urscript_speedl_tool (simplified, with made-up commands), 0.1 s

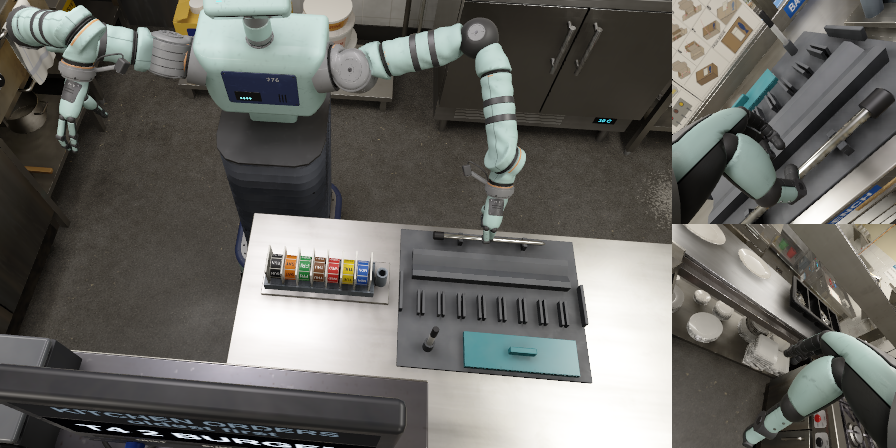R -508 886 731, 0 100 0, -45 0 -89, 81, tips 13 -10 103, 18 89 104, 3 90 105. L 368 1186 658, 0 100 0, 8 0 100, 12, tips 14 -22 90, 14 -57 91, 5 -36 62. Base. Camera 1249, 0 87 50, 100 0 0

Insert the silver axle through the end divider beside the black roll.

right: speedl(in_tool([0.000, 0.000, 0.000, 0.00, 0.00, 0.00]), a=5)
right: rq_move(0)
right: set_thumb([0.000, 0.000, 0.000])
right: set_index([0.000, 0.000, 0.000])
right: set_middle([0.000, 0.000, 0.000])
left: speedl(in_tool([0.000, 0.000, 0.099, 0.00, 0.00, 0.00]), a=5)
left: rq_move(217)
left: set_thumb([0.000, 0.000, 0.000])
left: set_index([0.000, 0.000, 0.000])
left: set_middle([0.000, 0.000, 0.000])
set_base([0.000, 0.000, 0.00])
